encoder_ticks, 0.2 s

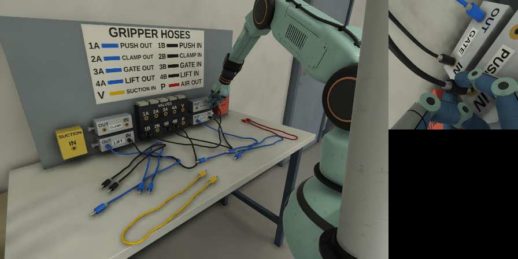R joints 26 48 70 27 34 -45, 658 -269 119, 44 1 -90, 90 1 44, 20, tips 0 28 99, 15 2 143, -11 1 141. Torso joints 281. Base. Camera -104 485 413, 72 -58 -37, -63 -78 -1
2340,2595,2846,2350,2435,1539,20,0,28,99,15,2,143,-11,1,141,281,0,0,2048

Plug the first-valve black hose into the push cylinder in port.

2337,2609,2819,2339,2447,1554,5,0,28,100,-1,2,136,2,3,136,281,0,0,2048
